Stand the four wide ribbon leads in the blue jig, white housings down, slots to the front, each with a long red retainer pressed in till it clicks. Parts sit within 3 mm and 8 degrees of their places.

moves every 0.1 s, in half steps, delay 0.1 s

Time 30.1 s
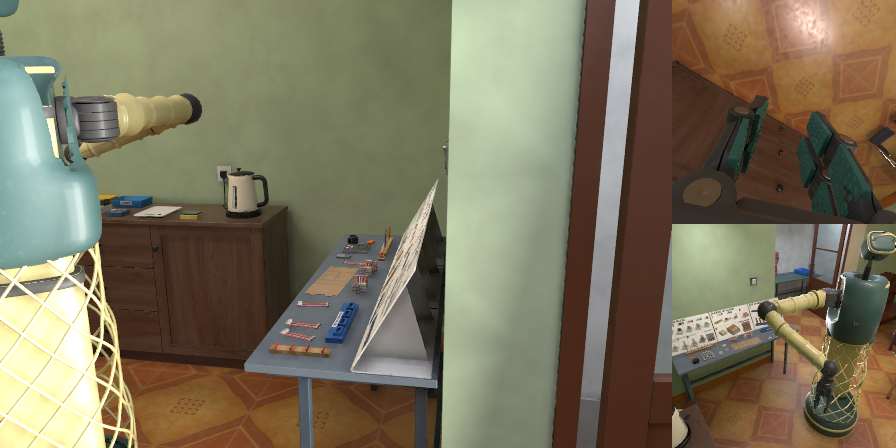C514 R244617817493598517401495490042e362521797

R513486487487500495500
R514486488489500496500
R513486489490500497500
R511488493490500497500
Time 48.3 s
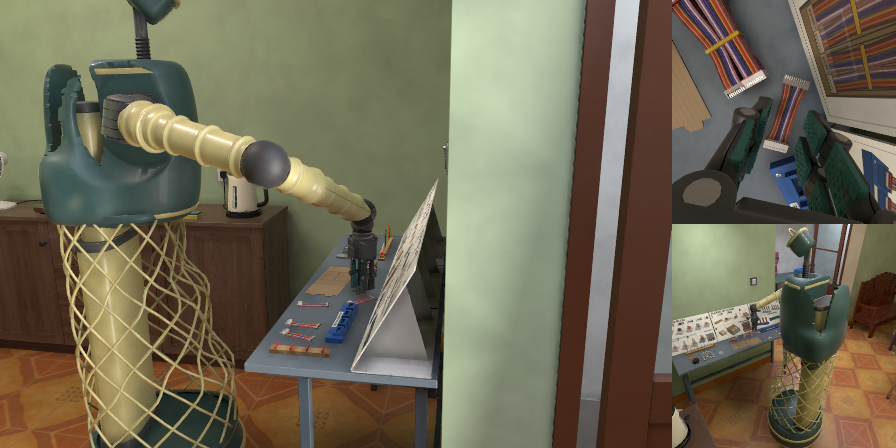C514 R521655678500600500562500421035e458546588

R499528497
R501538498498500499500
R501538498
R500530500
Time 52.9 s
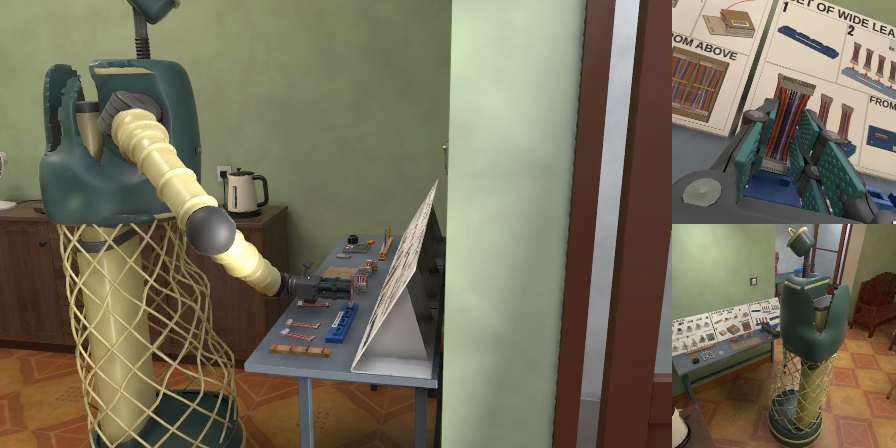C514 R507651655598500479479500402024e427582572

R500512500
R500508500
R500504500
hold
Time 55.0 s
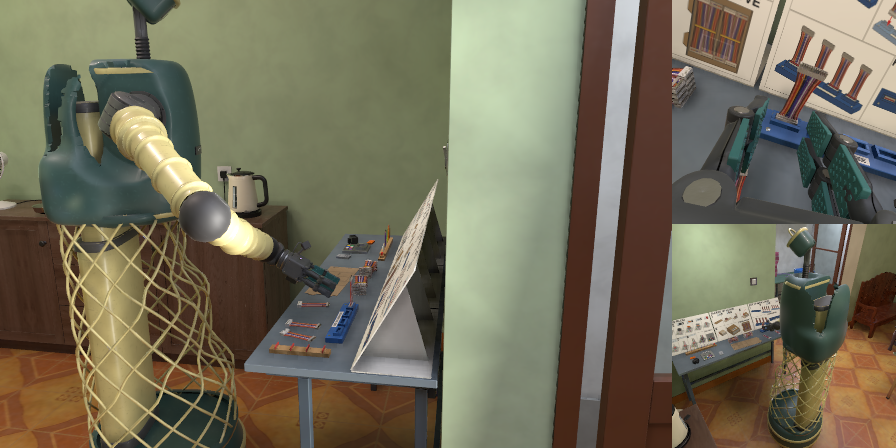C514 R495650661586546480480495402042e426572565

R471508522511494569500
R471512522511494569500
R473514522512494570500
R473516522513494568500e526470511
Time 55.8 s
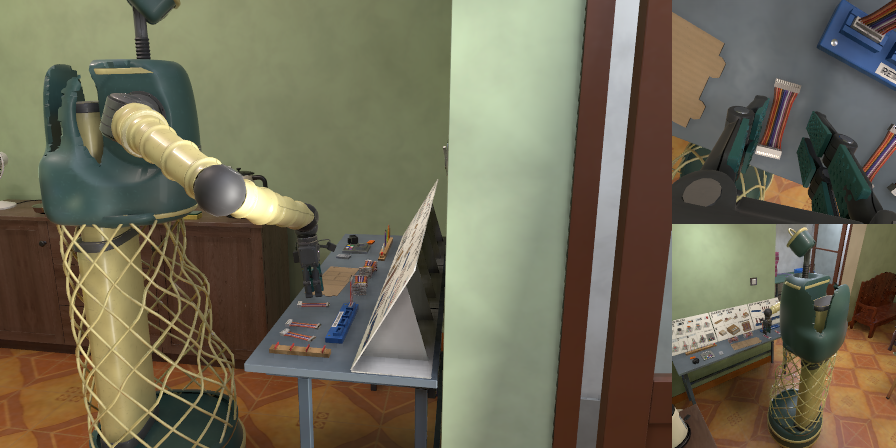C514 R482656670508600498493498400042e435557566

R498502503503498511500
R500500500
hold
hold
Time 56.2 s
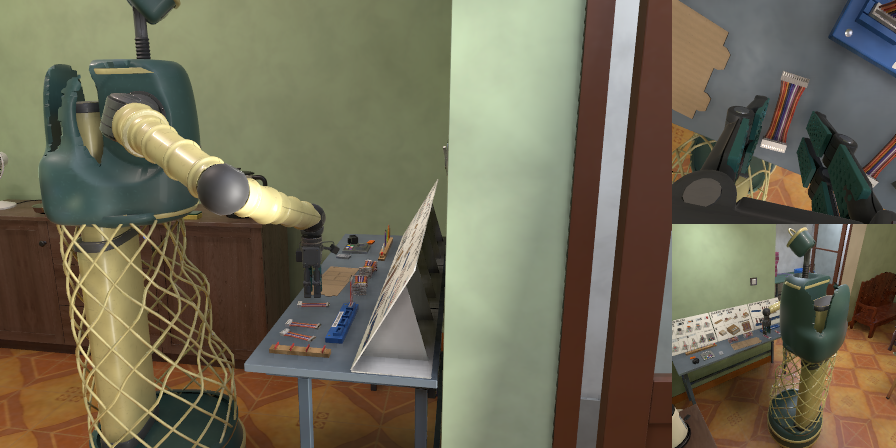C514 R482657671500600500494500400042e437557567

R501512503
R501524503
R502534501
R502540501499502497500
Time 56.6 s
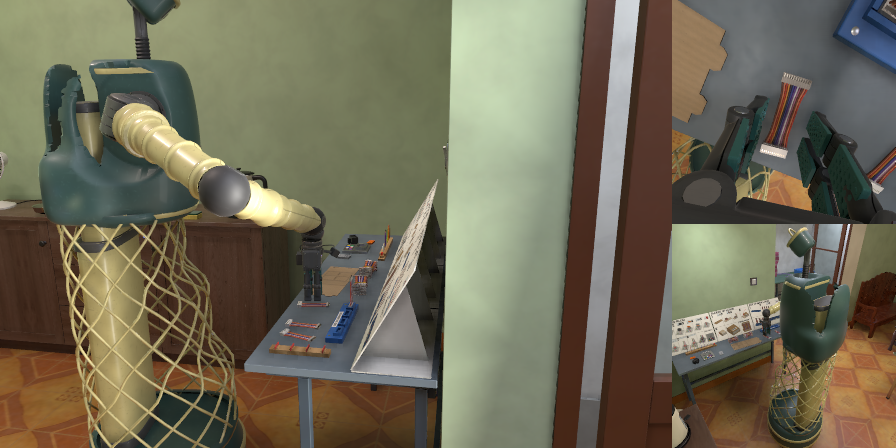C514 R482660671500600500494500400042e437558568

R500532500
R500516500500500500472
R500506500
hold
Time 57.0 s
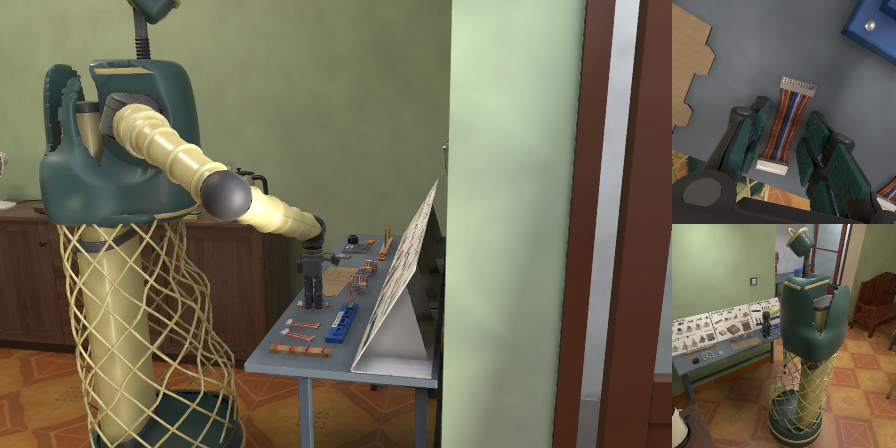C514 R482666671501600499494499400031e438561569

hold
R500500500
R500494500
R500484500501500498500
R501470498499500495500e492488486
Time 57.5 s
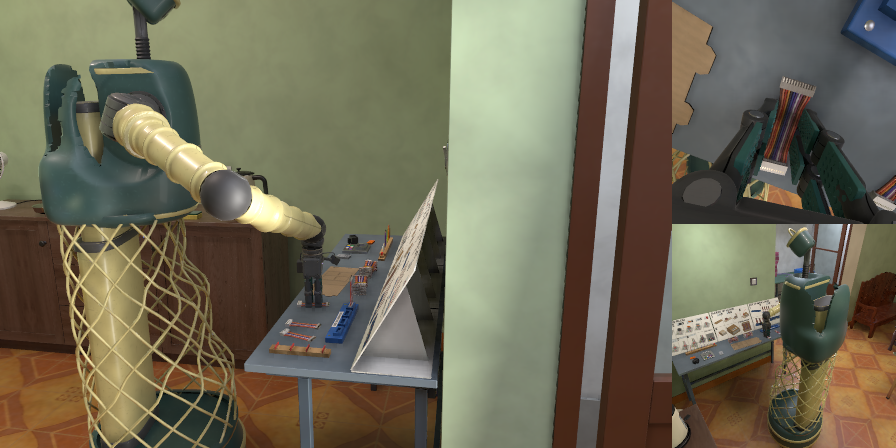C514 R482665671501600500494500400024e437561569

R502460492497502489500e489486484
R506458485494504475500e483484478
R513460478492504463500e472488472
R516468470490504450500e464498470
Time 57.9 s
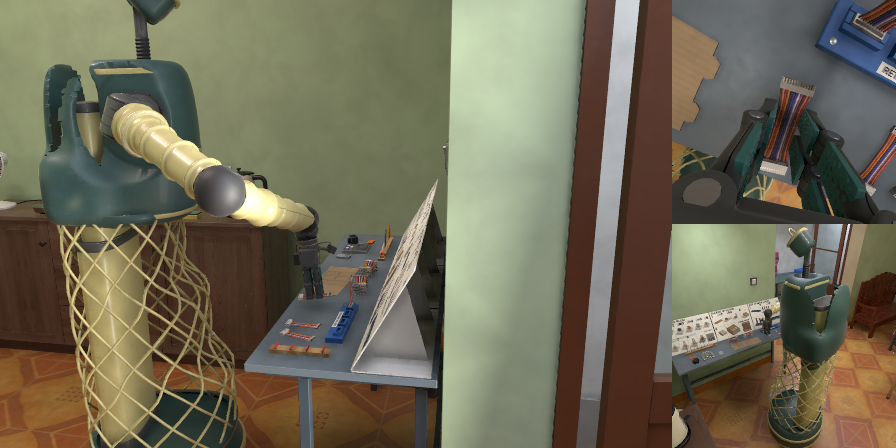C514 R483657668515599496492498400024e435558566

R519476465489504440500e457512470
R519480460489506436500
R521480461487506435500
R520482463488506433500
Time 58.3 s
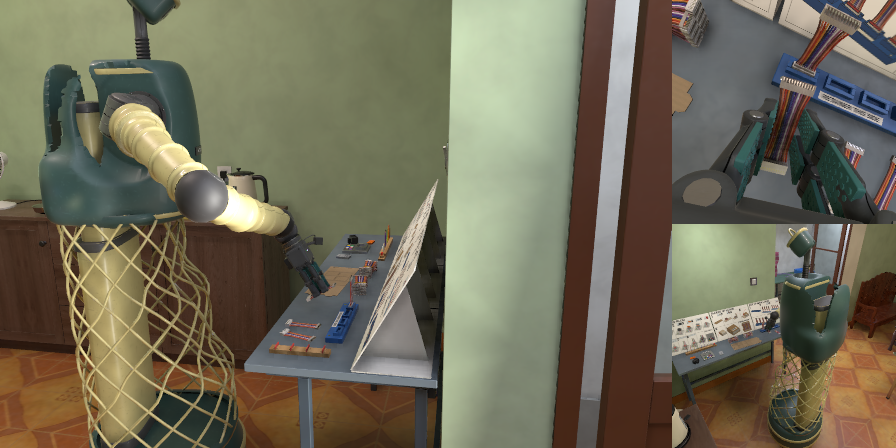C514 R488651660555582488486495401024e426559559

R520484463490506434500
R521486461490504434500
R521488461490504434500
R520490463492502435500e475546506
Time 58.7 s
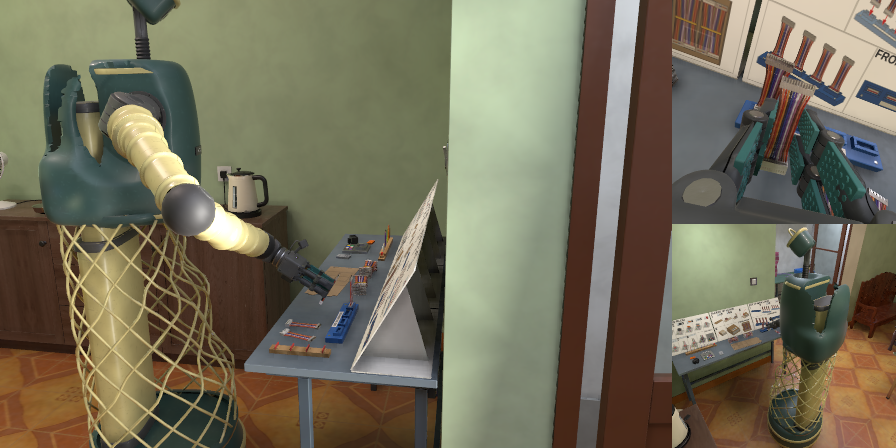C514 R492647651587546480480496402024e419566557

R520492466492502439500
R524500470492502451500
R530508476495500465500
R533512483498500480500
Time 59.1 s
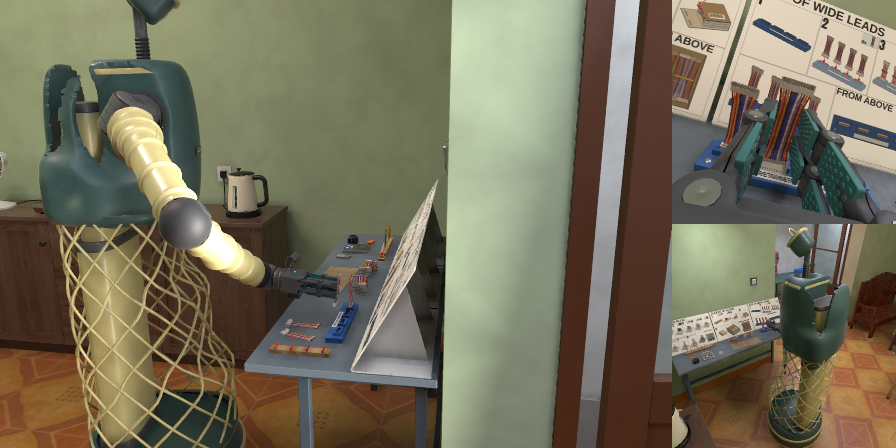C514 R497646644597507478478499403024e416575559

R529514489499500490500
R522510494
R514506496
R507502500
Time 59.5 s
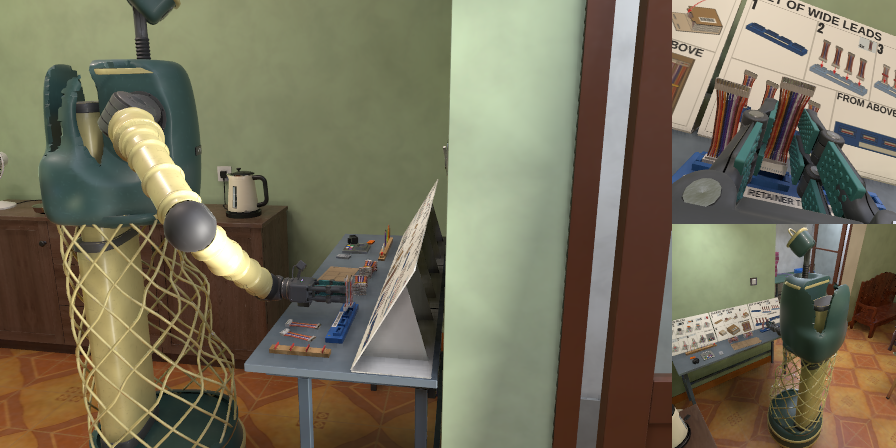C514 R502648642598500478478500402024e418577562

hold
R500500500
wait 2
R498504499
R499508497
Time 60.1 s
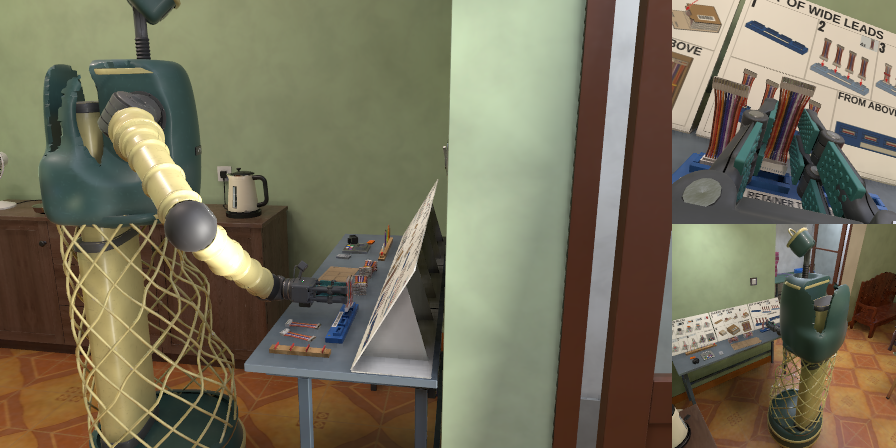C514 R503649641598500478478500402024e418577562

R499510497
R498508499
R500508500
R500508500
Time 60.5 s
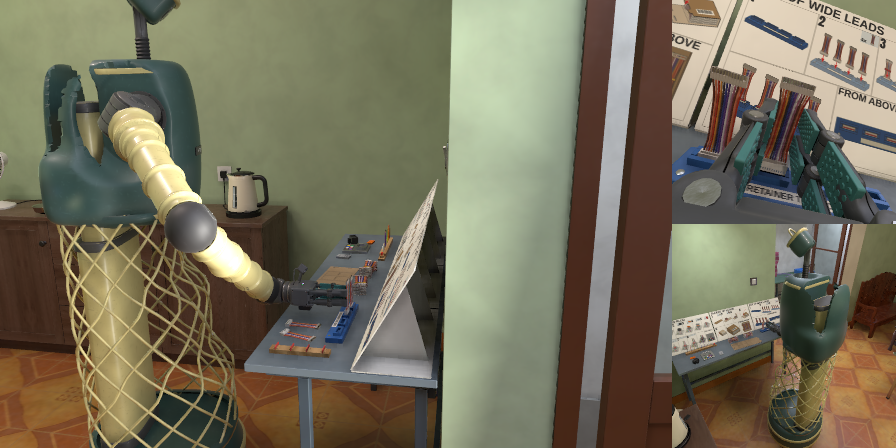C514 R503651641598500478478500402024e418577562

R499510502
R499514502
R502512501
hold
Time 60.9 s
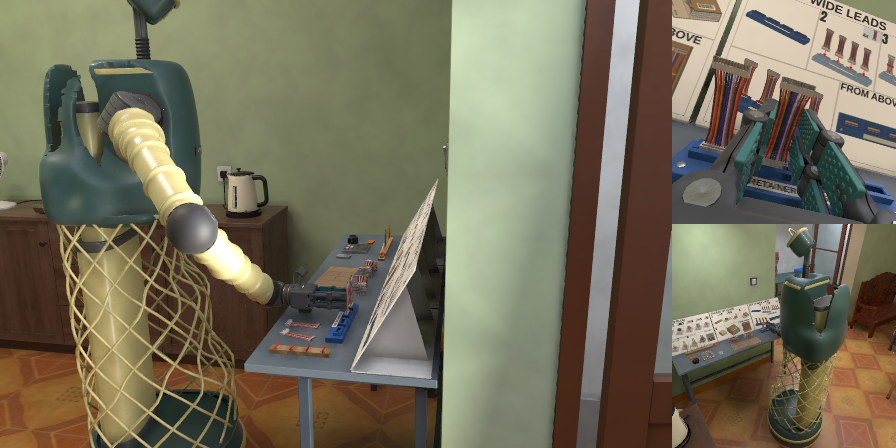C514 R503653641598500478478500402024e418579563

R500502500
R500502500499500502500
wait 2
R500500500
R500500500499500502518
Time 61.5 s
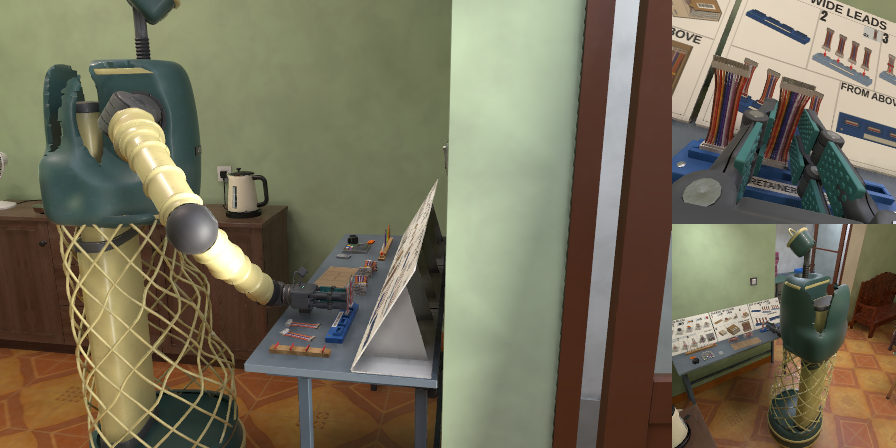C514 R503653641598500478478500402024e418579563

hold
R500500500500500500500
hold
R497498501
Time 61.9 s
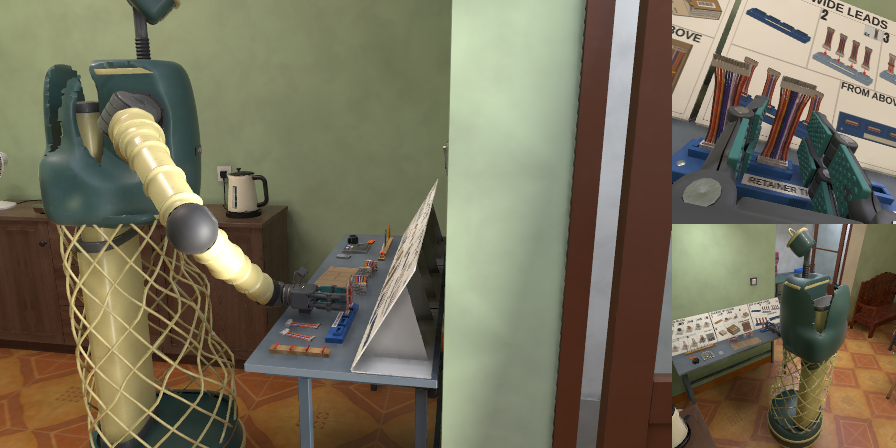C514 R503653641598500478478500402042e418579563

R492496502
R484492504501500503500
R471488506503500511500
R463484504506500522500
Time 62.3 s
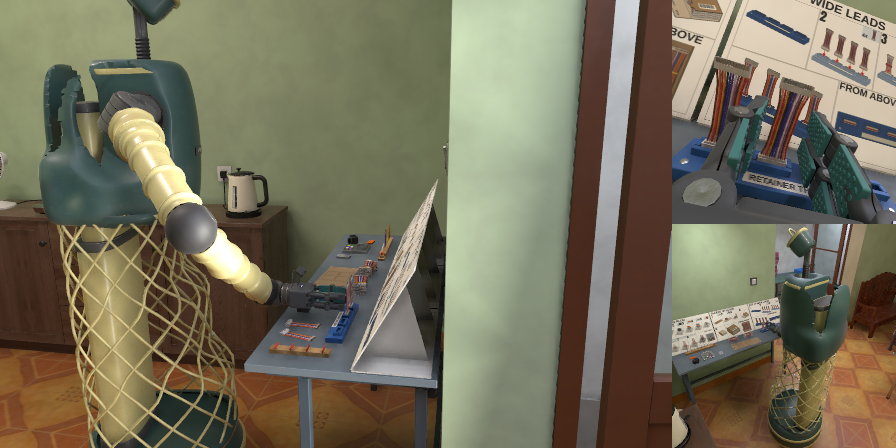C514 R501652641598501478478500402042e417578562

R461486496509502536500e468462460
R461490491513502549500
R465496489517502559500
R468500488518502564500
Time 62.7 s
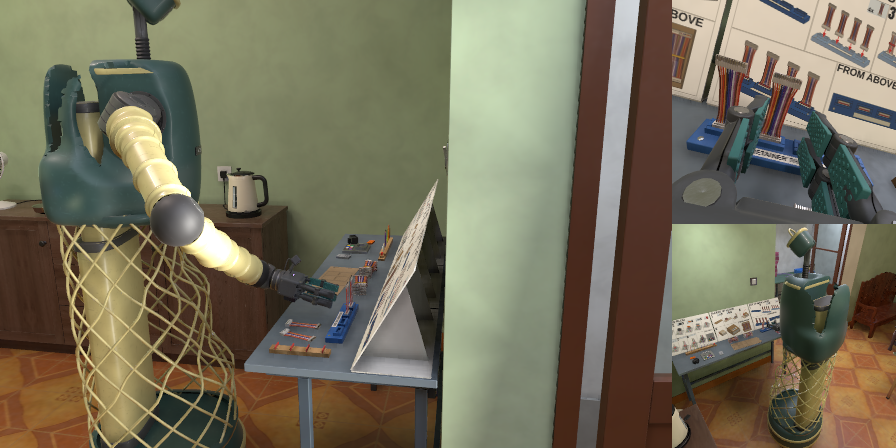C514 R493650640593528478477501403042e412570555

R470504487518500564500
R470506487516500563500
R470508487516502563500
R470510487516502563500e496452486
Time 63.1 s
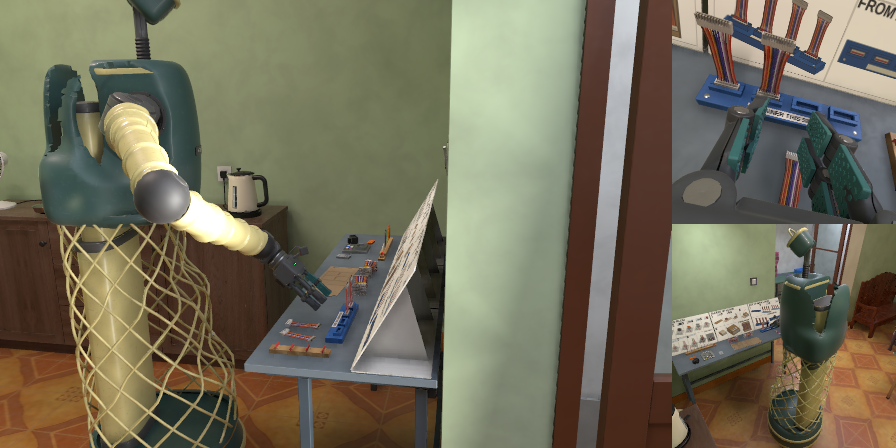C514 R486651637570569483475502403042e408555547

R470514487515502562500
R470516487516502560500
R475516488515504557500
R477516491512502554500
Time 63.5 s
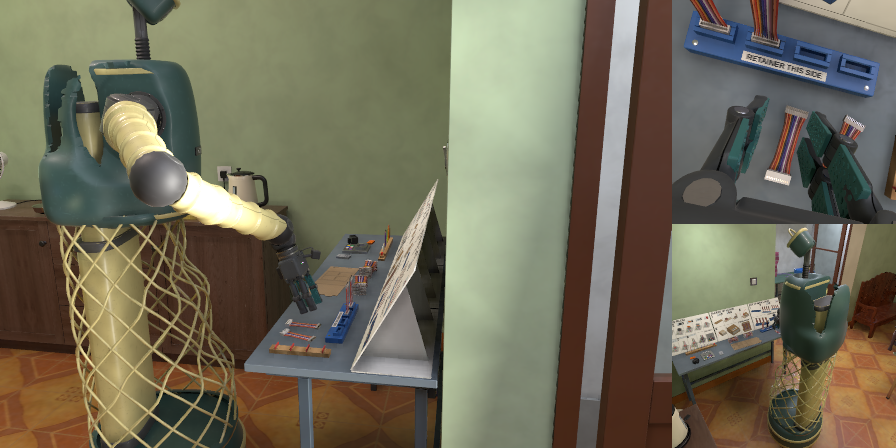C514 R480654634532595492473501404042e408546545

R483512493509502540500
R490506494505502526500
R494504499504500514500
hold
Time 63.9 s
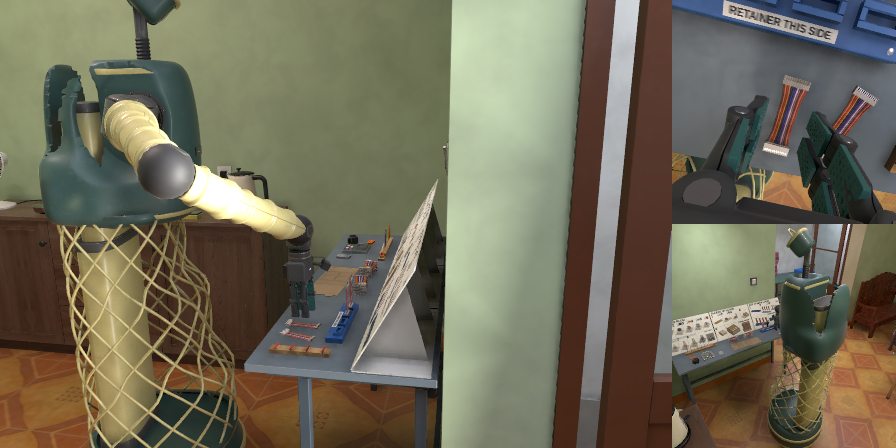C514 R475657633502600499471500404042e412543546

R500500500499500502500
hold
hold
R500508500
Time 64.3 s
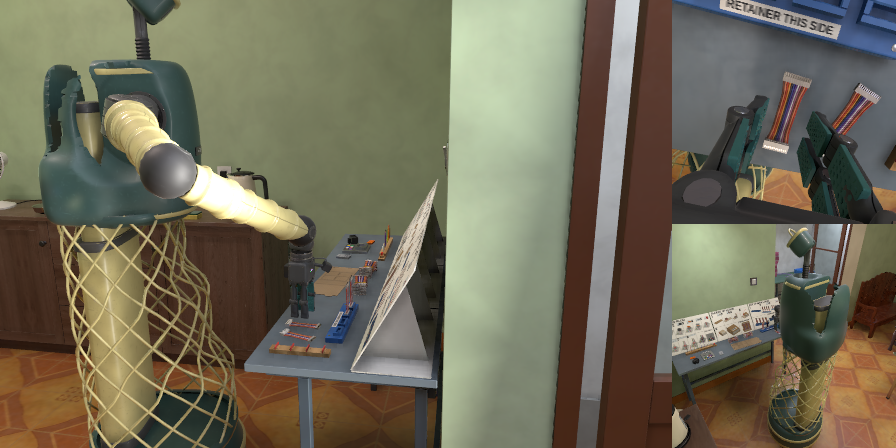C514 R475657633500600500471500404042e413543547

R500518500
R501530498499500497500
R501538498e503520506
R500532500498500499500e505520508
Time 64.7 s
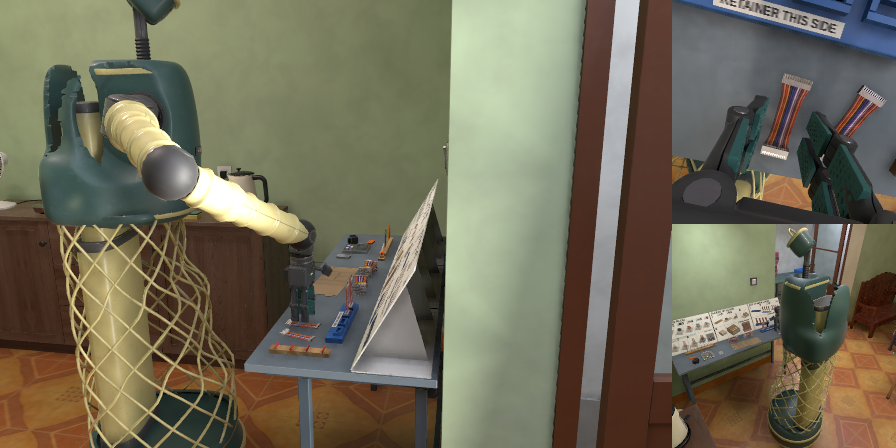C514 R476661632500600500471500404042e413544547

R500520500498500499472
R500508500
hold
hold
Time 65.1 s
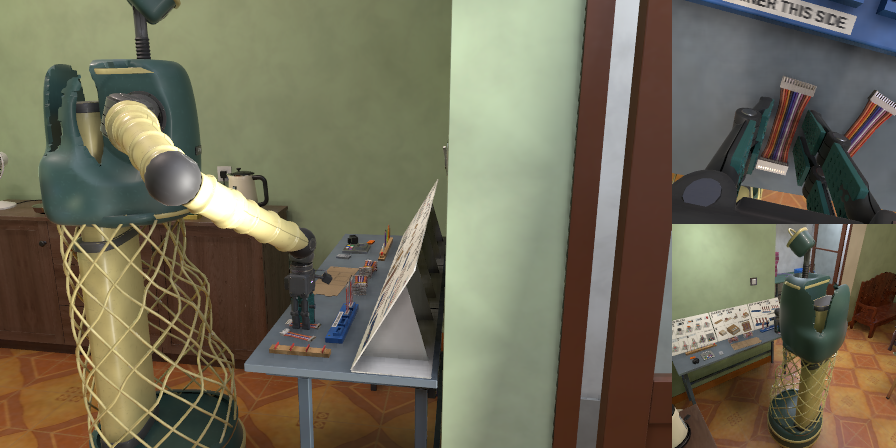C514 R476666632501600499471499404024e414547549

hold
R500494500
R500486500
R502472501500500496500
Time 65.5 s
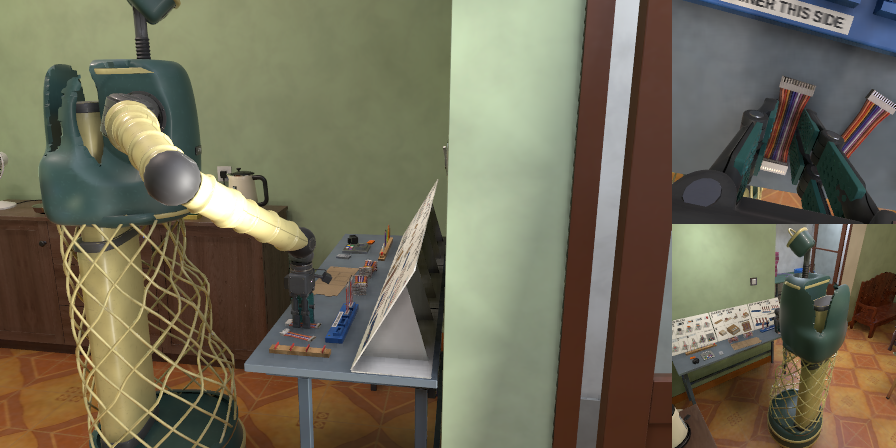C514 R476665632501600499471499404024e414547548

R503462502499500490500
R506458501494498478500
R513458498490498466500
R518466497490498454500e462504482
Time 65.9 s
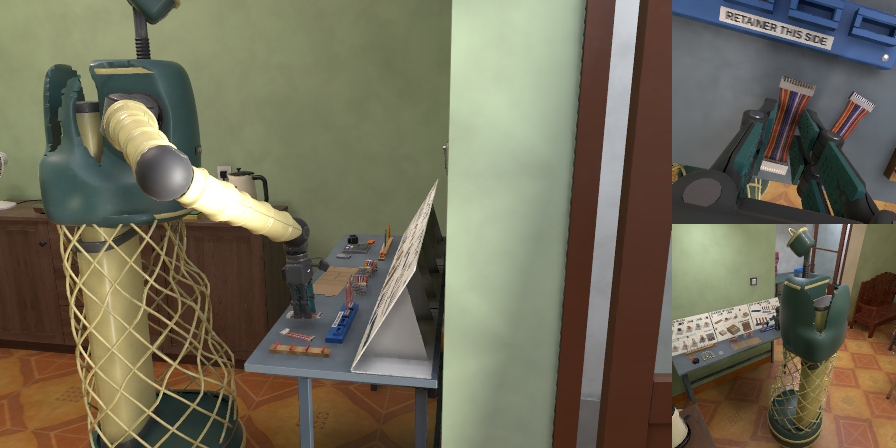C514 R476658632510599497472500404024e411544546

R521476496489498445500e460518486
R522480494486498441500e466526491
R524482495484498440500
R523484497484498440500
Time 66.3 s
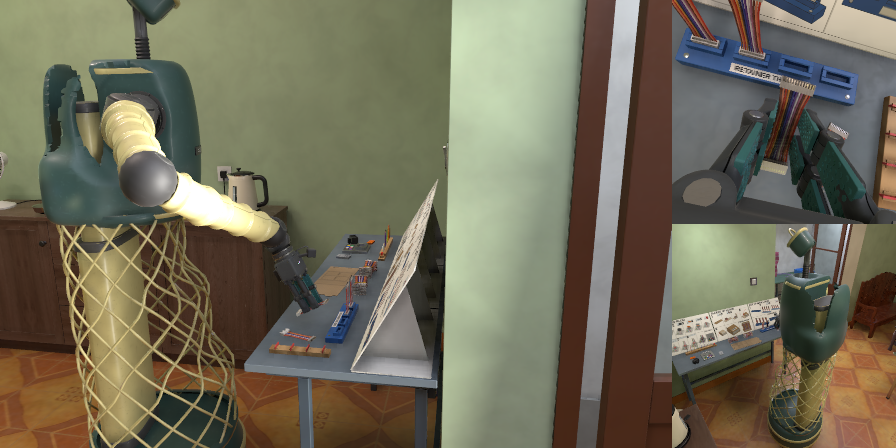C514 R482651631551585487474501403024e403546543

R523484497484498440500
R522484494484498437500
R522486494482498436500
R524488495482500436500
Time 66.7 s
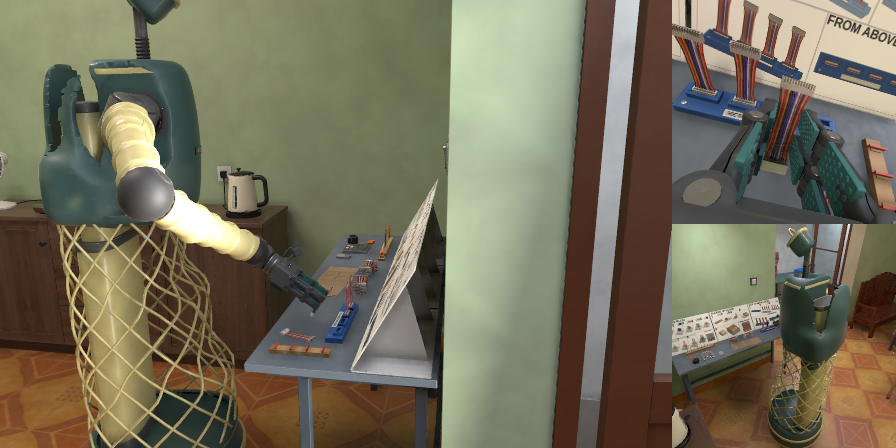C514 R487647629583552480476501403024e401555544

R524492498483500439500
R525496496486500445500e518558529
R531502495489500456500e517550526
R534510494491500472500
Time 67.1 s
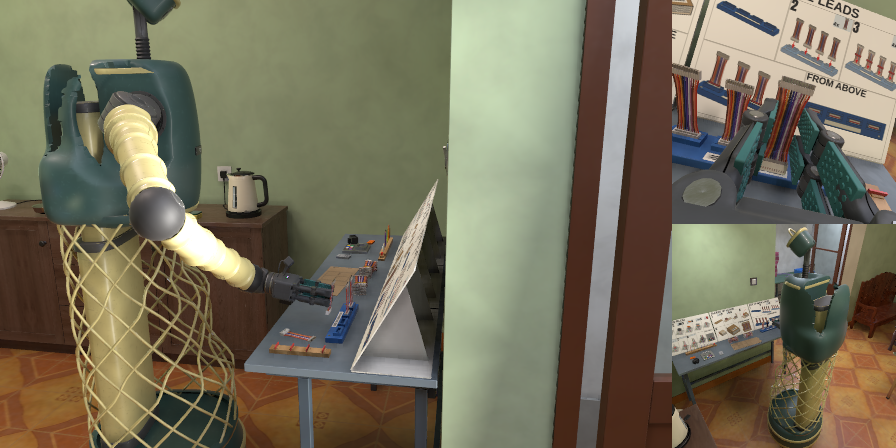C514 R492645629597511477477501403024e404566549

R534514494495500485500
R529512494
R519510495
R511506497500500500500
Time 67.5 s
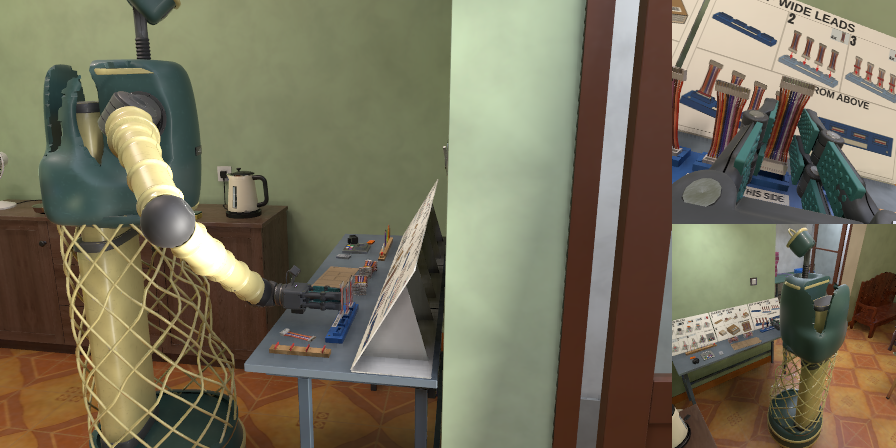C514 R499648627597500477477500403024e408572553

hold
hold
hold
R498500499
R498506499500498500500
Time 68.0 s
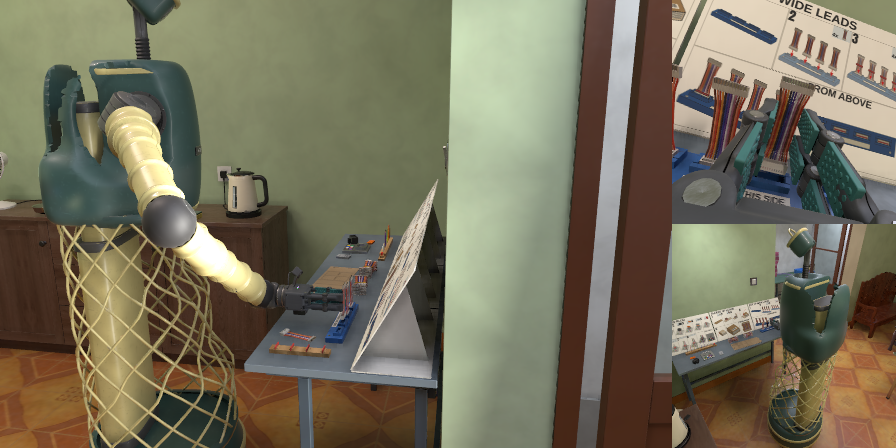C514 R500648627597500477477500403024e408572554

R498510496501498498500
R498510496
R498508499
R499508502
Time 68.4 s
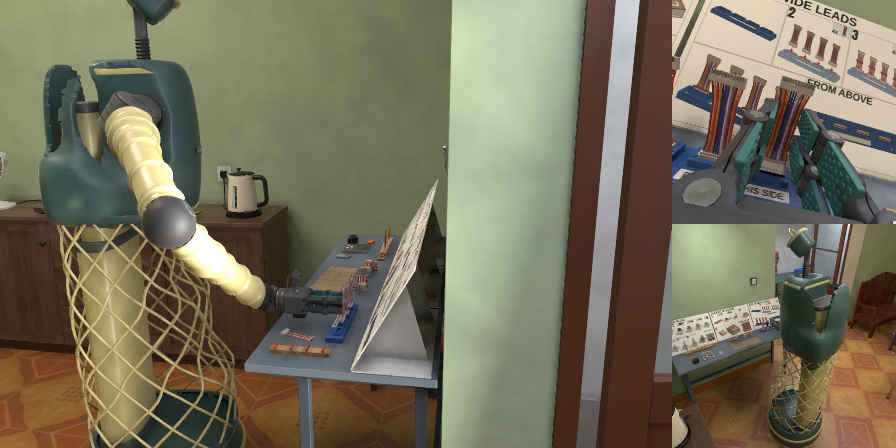C514 R500650626598499478478500402024e408572554

R501508503
R501510503
R500510500
R500508500
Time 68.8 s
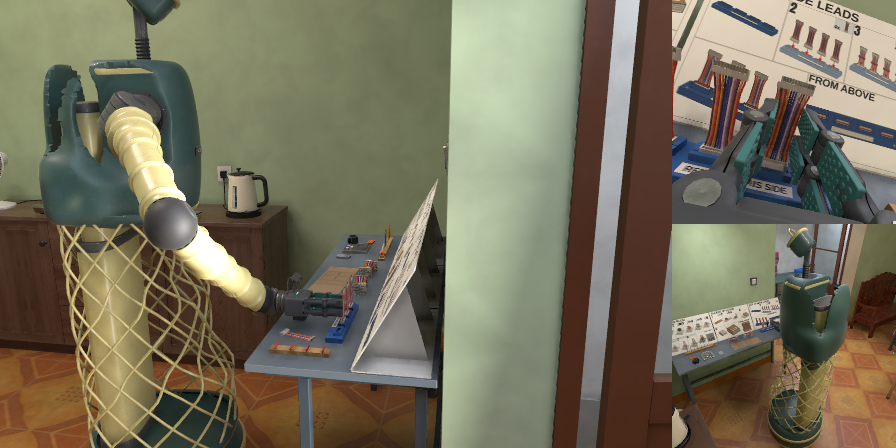C514 R500653626598499478478500402024e409573555

hold
hold
R500500500
R500498500500500500518
hold
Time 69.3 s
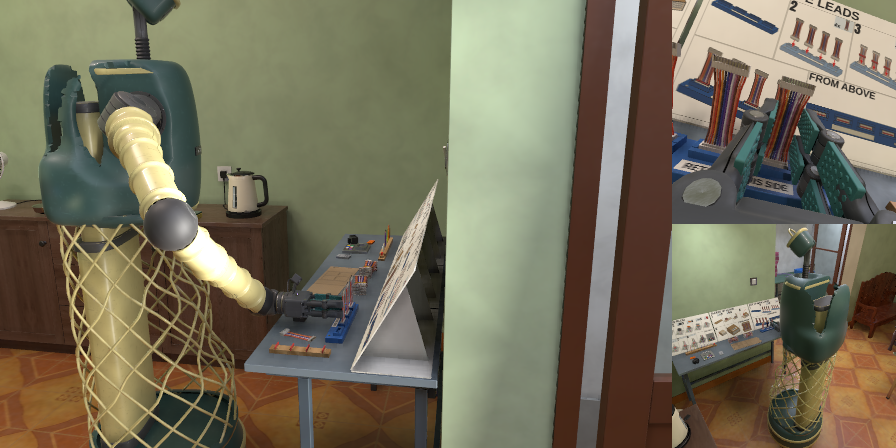C514 R500653626598499478478501402024e409574555

hold
hold
R499498502
R494496503
